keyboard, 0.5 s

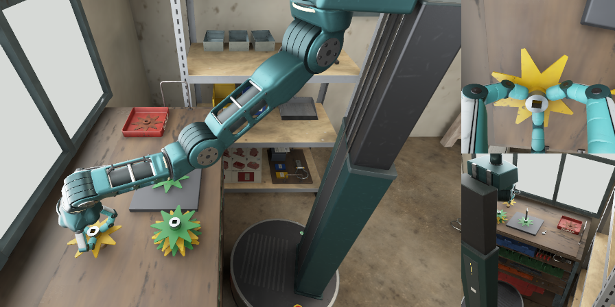R -373 655 380, 0 100 0, 94 0 -35, 28, tips 0 -24 136, 19 11 136, -18 10 136. Base. Camera 1518, 0 67 74, 100 0 0

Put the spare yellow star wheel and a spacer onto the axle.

> r53 x15
